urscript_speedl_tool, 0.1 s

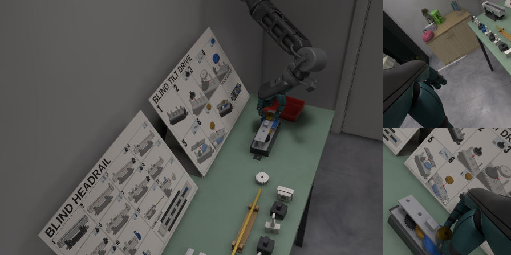R 182 886 1018, 0 100 0, -99 0 12, 12, tips 15 29 124, 15 67 125, 6 45 65, -10 42 58. L 527 680 911, 0 100 0, 25 0 97, 96, tips 15 12 123, 21 -106 124, 4 -106 125, -13 -107 122. Camera 1796, -5 67 74, 100 8 0

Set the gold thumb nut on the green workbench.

speedl(in_tool([0.001, -0.002, -0.033, 0.00, -0.01, -0.36]), a=5) # right
rq_move(255) # right
set_thumb([0.000, 0.000, 0.000]) # right
set_index([0.000, 0.000, 0.000]) # right
set_middle([0.000, 0.000, 0.000]) # right
set_ring([0.000, 0.000, 0.000]) # right
speedl(in_tool([0.000, 0.000, 0.000, 0.00, 0.00, 0.00]), a=5) # left
rq_move(0) # left
set_thumb([0.000, 0.000, 0.000]) # left
set_index([0.000, 0.000, 0.000]) # left
set_middle([0.000, 0.000, 0.000]) # left
set_ring([0.000, 0.000, 0.000]) # left
